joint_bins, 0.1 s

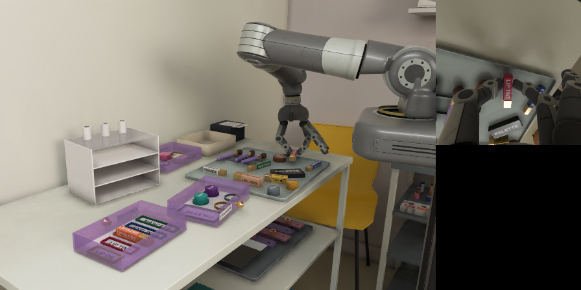R joints -7 80 -74 106 54 84 55, 407 -371 45, -10 -1 -99, -99 -8 10, 14, tips 0 -21 175, 30 111 168, 0 17 177, -30 113 166. Torso joints 775. Base. Camera 91 1086 460, 38 -88 -26, -92 -40 1

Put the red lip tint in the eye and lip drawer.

119 122 125 134 123 128 127 0 128 128 128 128 126 129 128 128 128 128 126 129 128 128 128 128
